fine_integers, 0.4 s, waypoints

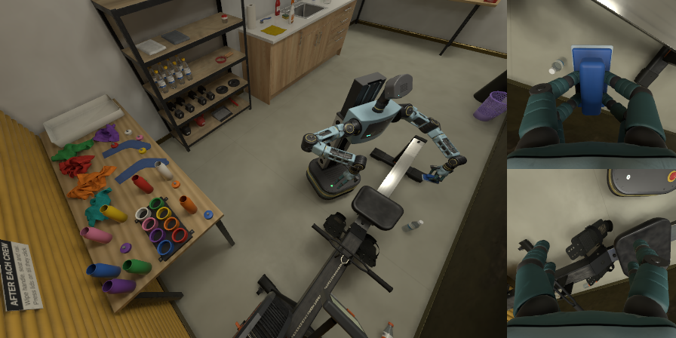R 329 -329 770, 0 0 -100, 0 100 0, 112, tips 19 -66 131, 19 66 131, -19 66 131, -19 -66 131. L 482 451 566, 0 1 -100, -74 67 1, 23, tips 19 20 130, 19 -19 130, -19 -19 131, -19 20 131. Base. Camera 702 -1071 1869, -54 16 -83, 35 93 -5
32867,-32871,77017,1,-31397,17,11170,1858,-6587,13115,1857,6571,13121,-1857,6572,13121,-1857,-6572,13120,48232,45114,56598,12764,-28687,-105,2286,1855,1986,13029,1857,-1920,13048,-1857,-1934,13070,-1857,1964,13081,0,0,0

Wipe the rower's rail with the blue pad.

32854,-32860,77026,1,-31397,29,11170,1858,-6583,13116,1857,6567,13123,-1857,6567,13123,-1857,-6567,13123,42697,48085,54350,15747,-27145,-121,779,1856,-683,11757,1857,2104,10454,-1857,2220,10326,-1857,-2318,10096,-3,-13,-1
